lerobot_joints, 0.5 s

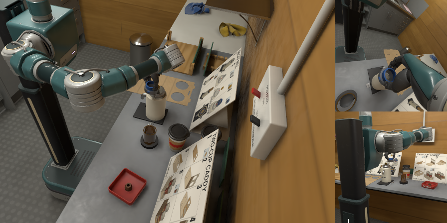R joints 100 25 -97 84 -44 82 99, 475 24 243, -2 -1 -100, -71 70 0, 40, tips 16 19 125, 24 73 125, 6 75 126, -10 43 56, -22 42 51. Torso joints 691. Base. Camera 689 -745 912, -12 68 -72, 96 25 8
{"j1.pos": 100.2, "j2.pos": 25.5, "j3.pos": -97.0, "j4.pos": 83.8, "j5.pos": -43.9, "j6.pos": 82.4, "j7.pos": 99.3, "grip.pos": 42, "thumb_x.pos": 15.5, "thumb_y.pos": 18.5, "thumb_z.pos": 124.5, "index_x.pos": 23.7, "index_y.pos": 73.3, "index_z.pos": 125.3, "middle_x.pos": 5.9, "middle_y.pos": 74.5, "middle_z.pos": 125.6, "ring_x.pos": -10.4, "ring_y.pos": 43.3, "ring_z.pos": 56.0, "little_x.pos": -21.9, "little_y.pos": 41.5, "little_z.pos": 50.8, "t1.pos": 690.6, "forward.pos": 0.0, "left.pos": 0.0, "turn_left.pos": 0.0}

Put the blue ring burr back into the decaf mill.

{"j1.pos": 98.5, "j2.pos": 16.9, "j3.pos": -96.7, "j4.pos": 76.3, "j5.pos": -44.6, "j6.pos": 81.1, "j7.pos": 99.1, "grip.pos": 27, "thumb_x.pos": 16.3, "thumb_y.pos": 36.2, "thumb_z.pos": 121.4, "index_x.pos": 22.9, "index_y.pos": 66.3, "index_z.pos": 124.2, "middle_x.pos": 5.8, "middle_y.pos": 64.7, "middle_z.pos": 122.8, "ring_x.pos": -10.8, "ring_y.pos": 42.8, "ring_z.pos": 55.5, "little_x.pos": -21.5, "little_y.pos": 41.5, "little_z.pos": 50.7, "t1.pos": 690.6, "forward.pos": 0.0, "left.pos": 0.0, "turn_left.pos": 0.0}
